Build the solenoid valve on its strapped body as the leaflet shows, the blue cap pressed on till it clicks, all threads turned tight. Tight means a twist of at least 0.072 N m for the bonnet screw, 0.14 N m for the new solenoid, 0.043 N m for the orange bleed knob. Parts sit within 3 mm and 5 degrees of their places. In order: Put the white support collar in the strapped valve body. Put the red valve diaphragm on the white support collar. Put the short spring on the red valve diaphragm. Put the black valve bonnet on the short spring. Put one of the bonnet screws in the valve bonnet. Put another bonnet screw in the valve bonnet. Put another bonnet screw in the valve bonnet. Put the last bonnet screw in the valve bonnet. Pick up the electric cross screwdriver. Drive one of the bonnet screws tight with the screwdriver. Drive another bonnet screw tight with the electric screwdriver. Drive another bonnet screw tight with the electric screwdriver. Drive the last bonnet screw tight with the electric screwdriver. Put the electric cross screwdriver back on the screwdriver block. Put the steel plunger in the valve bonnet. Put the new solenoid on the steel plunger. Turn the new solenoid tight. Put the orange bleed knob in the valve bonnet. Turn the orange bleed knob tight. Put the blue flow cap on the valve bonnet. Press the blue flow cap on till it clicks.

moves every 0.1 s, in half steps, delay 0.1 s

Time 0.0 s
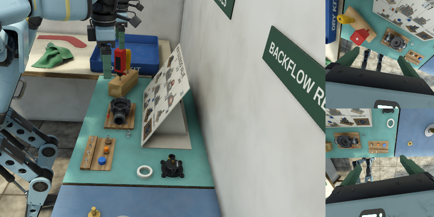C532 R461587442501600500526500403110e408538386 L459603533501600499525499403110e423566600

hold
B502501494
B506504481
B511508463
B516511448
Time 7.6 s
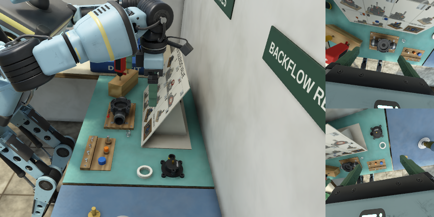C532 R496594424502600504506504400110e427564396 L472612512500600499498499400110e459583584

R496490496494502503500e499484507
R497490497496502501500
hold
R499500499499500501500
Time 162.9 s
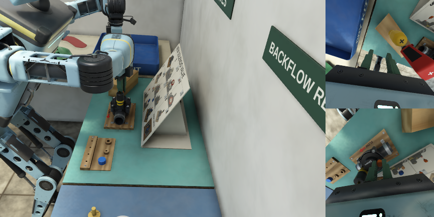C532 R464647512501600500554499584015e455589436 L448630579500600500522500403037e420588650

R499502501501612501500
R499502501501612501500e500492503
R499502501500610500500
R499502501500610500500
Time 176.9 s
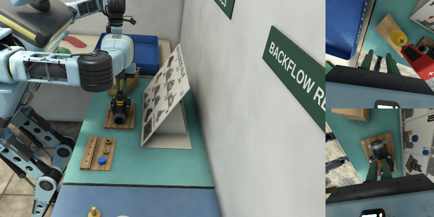C532 R464648512500600500598500480015e455587436 L448630579500600500522500403037e420588650

R500500500500612500500e500492503
R500500500500614500500
R500500500500614500500e499490499
R500500500501614501500
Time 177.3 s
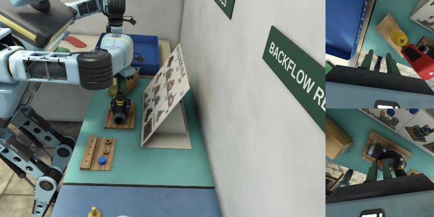C532 R464648512500600500550500414015e455586436 L448630579500600500522499403037e420588650

R501500501500614500500
R500500500500612500500e500492503
R500500500501612499500
R500500500500614500500e499488499
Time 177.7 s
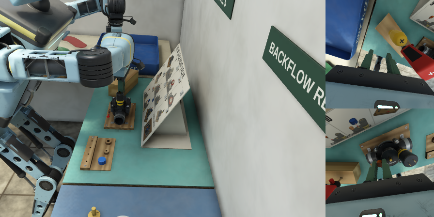C532 R464648512500600500469500405015e455584436 L448630579500600500522500403037e420589650

R500500500500614500500
R500500500500610500500
R500500500500588500500e499490499
R500500500500564500500
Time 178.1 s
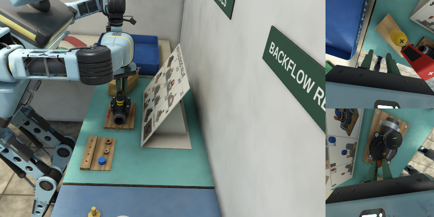C532 R464648512500600500411500454015e455582437 L448630579500600500522500403037e420589650

R500500500500536500500
hold
hold
R500500500500500500510
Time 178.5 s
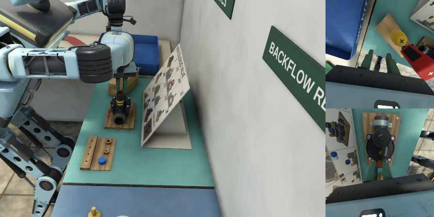C532 R464648512500600500405500469015e455582437 L448630579500600500522500403037e420589650

R500500500500500500507
hold
hold
R500500500500496500500
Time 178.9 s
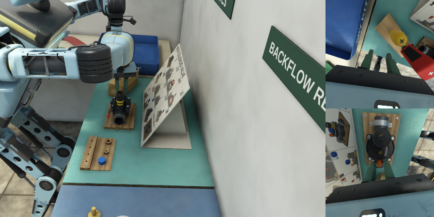C532 R464648512500600500405500469022e455582437 L448630579500600500522500403037e420588650

R500500500500476500500
R500500500500452500500
R500500500500424500500
R500500500500400500500e500502497
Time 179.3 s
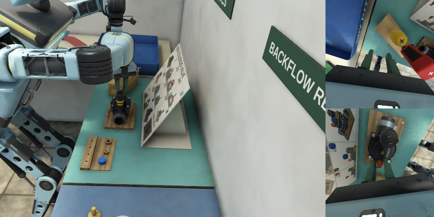C532 R464648512500600500416500446022e455583437 L448630579500600500522500403037e420588650

R500500500500390500500
R500500500500390500500
R500500500500390500500
R500500500500388500500e500504497
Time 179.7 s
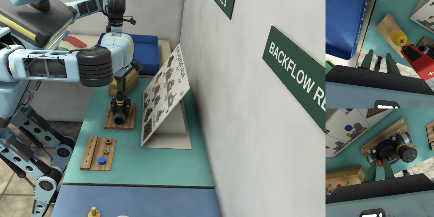C532 R464648512500600500491500400022e455585436 L448630579500600500522500403037e420589650

R500500500500388500500
R500500500500388500500
R500500500500390500500e500506497
R500500500500390500500
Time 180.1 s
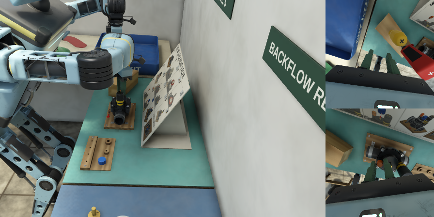C532 R464648512500600500568500426022e455586436 L448630579500600500522500403037e420588650

R500500500500388500500
R500502500500388500500e500504497
R500500500500390500500
R500500500499390499500
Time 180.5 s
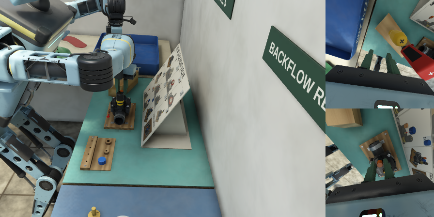C532 R464648512500600500600500500022e455587436 L448630579500600500522500403037e420588650

R500500500500388500500
R500500500500388500500e500502497
R501500499500388500500
R500500500500388500500
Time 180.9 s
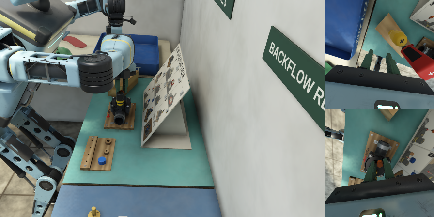C532 R464648512500600500567500575022e455589436 L448630579500600500522500403037e420588650

R500500500500390500500e500502497
R500500500501390499500
R500500500501388499500
R500500500500394500486e500502500
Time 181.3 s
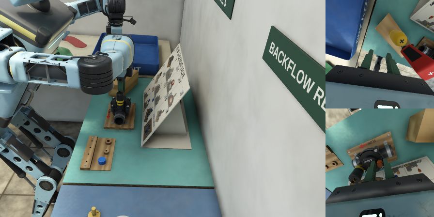C532 R464648512500600501490499600022e455590435 L448630579500600500522499403037e420589650

R500500500499420499500
R501500501499452499500
R500500500500478500500
R500500500500498500500
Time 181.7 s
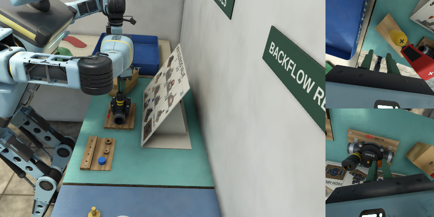C532 R464648512500600500451500587014e455590436 L448630579500600500522500403037e420588650

R500500500500520500500
R500500500500544500500
R500500500500570500500e500496500
R500500500500590500500
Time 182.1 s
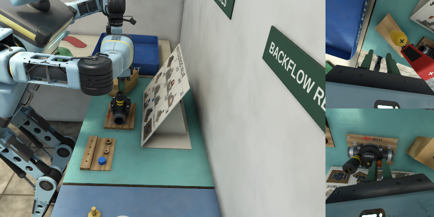C532 R464648512500600500472500596014e455590436 L448630579500600500522500403037e420589650

R500500500500598500500e500492503
R500500500500598500500
R500500500500600500500
R500500500500600500500e500496503
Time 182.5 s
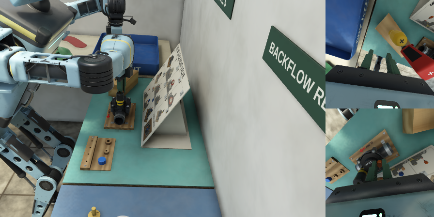C532 R464648512500600500542500591014e455589436 L448630579500600500522500403037e420589650

R500500500500600500500
R500500500500600500500
R500500500500600500500e500494500
R500500500500598500500
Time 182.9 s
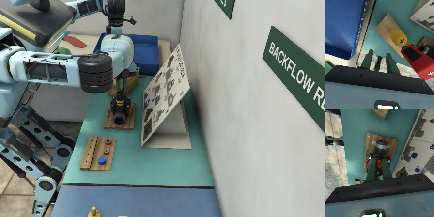C532 R464648512500600500596500528014e455588436 L448630579500600500522500403037e420589650

R500500500500592500500
R500500500501582499500e499492499
R500500500501568499500
R500500500500558500500
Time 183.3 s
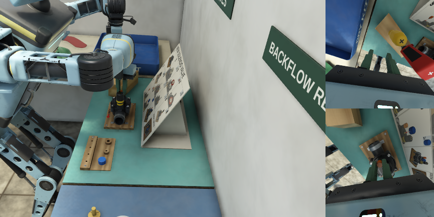C532 R464648512500600500595500468014e455587436 L448630579500600500522499403037e420588650

R500500500500552500500
R500500500500550500500
R500500500500550500500e500492503
R500500500500550500500
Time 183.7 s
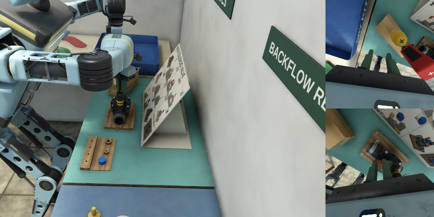C532 R464648512500600500579500438014e455587436 L448630579500600500522500403037e420588650

R500500500500550500500
R500500500500552500500
R500500500500552500500
R500500500500550500500
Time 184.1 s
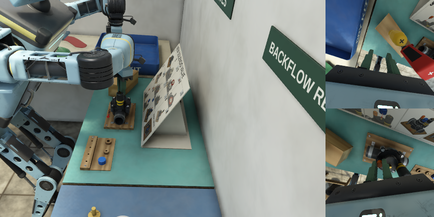C532 R464648512500600500550500414015e455586436 L448630579500600500522500403037e420589650

R500500500500542500500e499492496
R500500500500530500500
R500500500500516500500
hold
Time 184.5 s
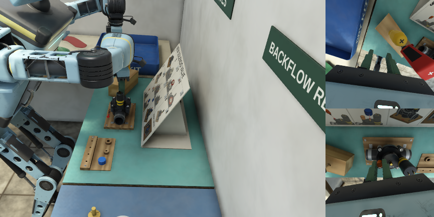C532 R464648512500600500526500403015e455585436 L448630579500600500522500403037e420589650

hold
R500500500500500500510
R500500500500500500507
hold
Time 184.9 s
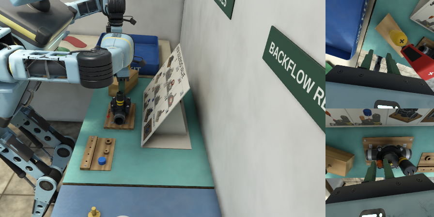C532 R464648512500600500525500403021e455585436 L448630579500600500522500403037e420589650

hold
R500498500
R500488500
R497476500
R487464499
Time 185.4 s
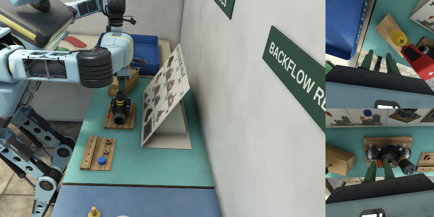C532 R464645512500600500525500403021e455584436 L448630579500600500522500403037e420589650

R472462495500498500500
R446474486500496500500
R425492477500496500522e491488475
R419506457500492500500e487494459
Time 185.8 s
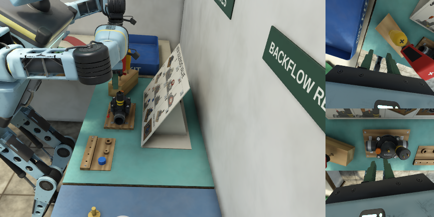C532 R455640510500600500527500404022e454581434 L448630579500600500522499403037e420589650

R427512434500490500500e480500438
R450516414500490500500e469508417
R472518403500490503500e458514403
R492520400500492503500e447516397
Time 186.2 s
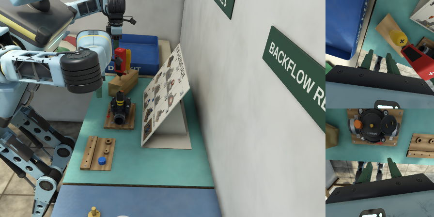C532 R442643492501600501534500406043e447582415 L448630579500600499522499403037e420589650

R505520398500492500500
R514518399499492499500
R522518398497494500500
R526520399499494501500
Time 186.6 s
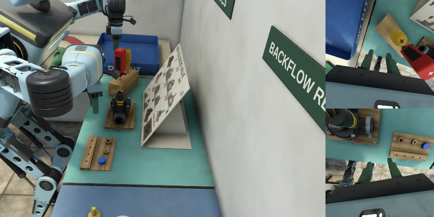C532 R444647470501600500539500408043e432587394 L448630579500600499522499403037e420589650

R531520402500494500500
R533518403500494500500e423512447
R533518403
R534522405499496499500
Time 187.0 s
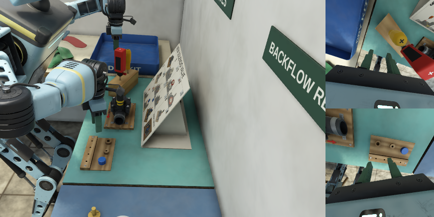C532 R451651451500600501543501410043e419590383 L448630579500600500522499403037e420588650

R533528409499494499500
R526534428
R518544447499496501500
R510544473
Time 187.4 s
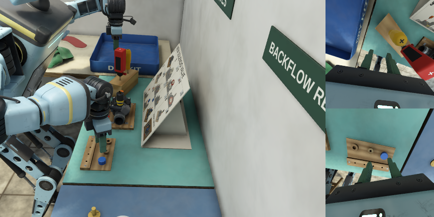C532 R457659433500600501546501411043e405594376 L448630579500600500522499403037e420588651

R504536490
R501522499
R500512500
hold
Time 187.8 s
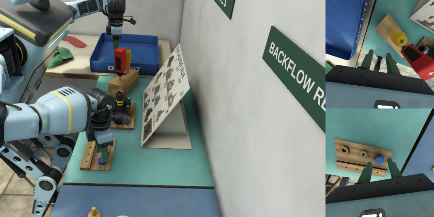C532 R458664431500600500546500411043e405595376 L448630579500600500522500403037e420588650

hold
hold
R500508503
R501518501
R500522500
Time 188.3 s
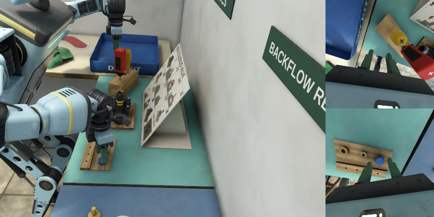C532 R458667431500600500546500411043e406596377 L448630579500600500522500403037e420588650

R500522500
R500516500
R500508500501500499473
hold
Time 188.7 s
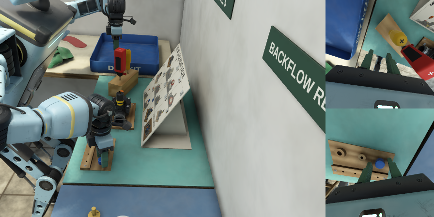C532 R458670431500600501546500411042e406597377 L448630579500600500522500403037e420588650

R499502499
hold
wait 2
R500492500499502501500
R499480504499506501500
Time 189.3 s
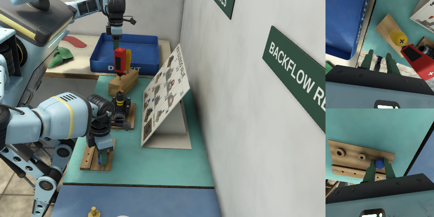C532 R458670431501600501546500411024e406597377 L448630579500600500522499403037e420588650

R496464521499512499500e507486501
R489454540500520500500e517480505
R482448561500526500500e531482514
R480448578500530500500e548484525
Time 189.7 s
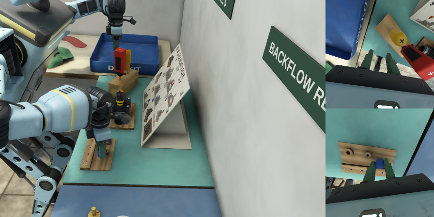C532 R456662437501600500535500407024e410594378 L448630579500600500522500403037e420588650

R478450588500532500500e558478529
R481452591501534501500e567476540
R481454591501538501500e571476550
R487452591501542501500e571468556
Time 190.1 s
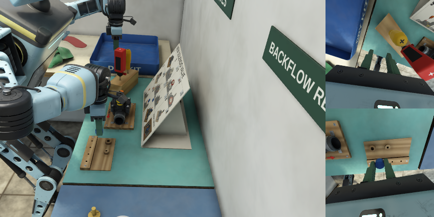C532 R452651456501600500512500401024e424589387 L448630579500600500522500403037e420588650

R490454588501546501500
R495454585501548499500
R499460578500550500500
R505462572500550500500
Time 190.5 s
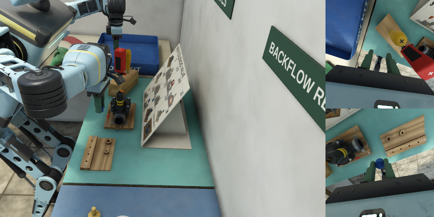C532 R449641475501600500478500403024e438582401 L448630579500600500522500403037e420588650

R512466568501548501500e539468560
R516468563503548500500
R520470559501550499500
R526472553500548500500
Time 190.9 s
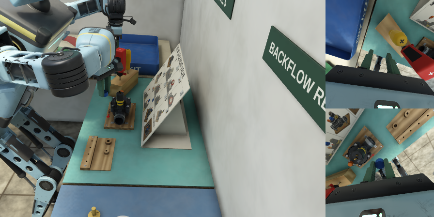C532 R451634488500600500448500415024e444577411 L448630579500600500522500403037e420589650

R533476549500546500500
R539482543501544499500
R539500538501542499500
R536520532500538500500e515500537
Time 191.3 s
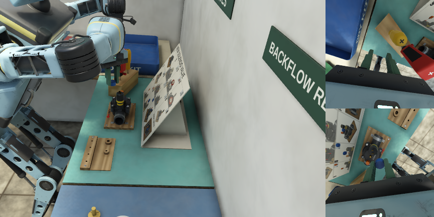C532 R458629499500600500422500438024e448573423 L448630579500600500522500403037e420589650

R526544522500530500500e513510527
R516556513501522499500
R507552504501514499500
R503538500500508500500
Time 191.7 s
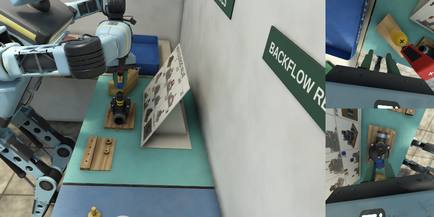C532 R464637504500600500409500458024e451575428 L448630579500600500522500403037e420589650

R500522500
R500512500
hold
hold
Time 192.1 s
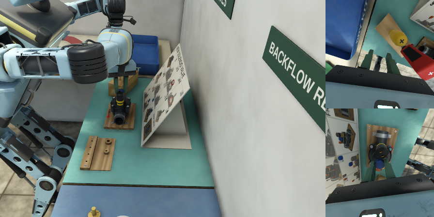C532 R464643504500600500408500462024e452578429 L448630579500600500522500403037e420589650

hold
R500502500
R500506500
R500508500
R500508500
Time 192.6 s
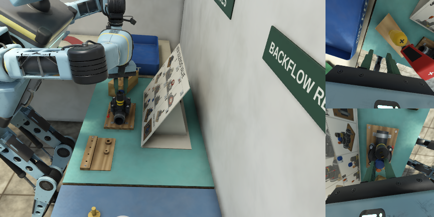C532 R464644504500600500408500461024e452579429 L448630579500600500522500403037e420589650

R500510500
R500510500
R500510500
R500510500
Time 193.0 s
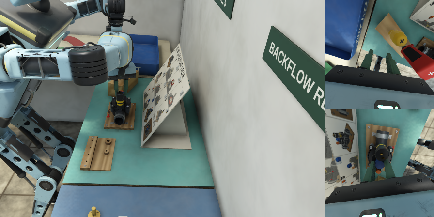C532 R464646504500600500408500461024e452580429 L448630579500600500522500403037e420589650

R500508500
R500508500
R500506500
R500500500
hold
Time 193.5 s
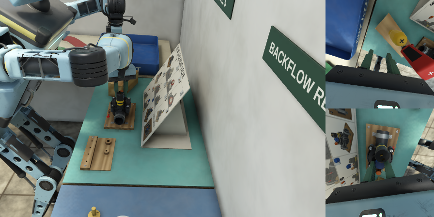C532 R464647504500600500408500461024e453581429 L448630579500600500522500403037e420589650

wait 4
R500500500500500500511
hold
hold
hold
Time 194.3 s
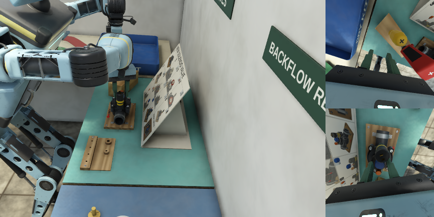C532 R464647504500600500408500461035e453581429 L448630579500600500522500403037e420589650

R500498500
R500490500
R500480500
R500478500
R500482500
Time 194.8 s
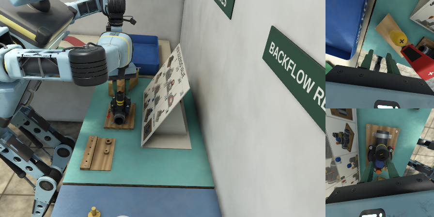C532 R464644504500600500408500461035e452579429 L448630579500600500522500403037e420589650

R500490500
hold
hold
R500500500500500500464
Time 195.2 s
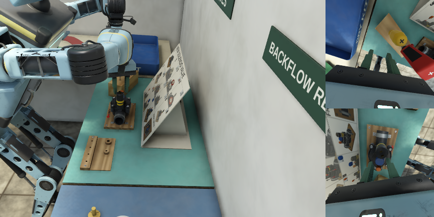C532 R464642504500600500408500461035e452579429 L448630579500600500522500403037e420589650

hold
hold
hold
hold
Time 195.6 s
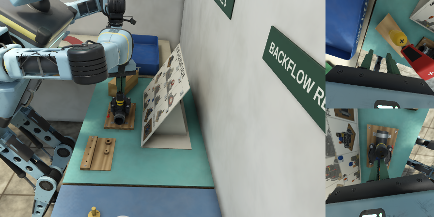C532 R464642504500600500408500461000e452579429 L448630579500600500522500403037e420589650

R500506500
R500514500
R500520500
R500522500
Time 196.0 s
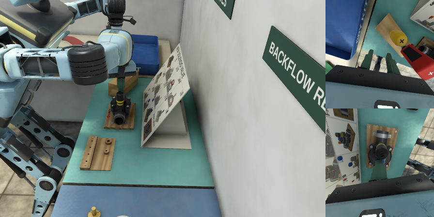C532 R464644504500600500408500461000e452579429 L448630579500600500522500403037e420589650

R500524500
R500528500
R500528500
hold
hold
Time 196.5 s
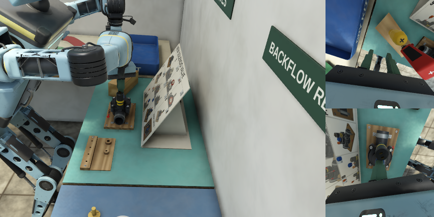C532 R464644504501600501408501461000e452580429 L447630579500600500522500403037e420589650

R500518500
R500508500
R500500500
R500492500500500500533
hold
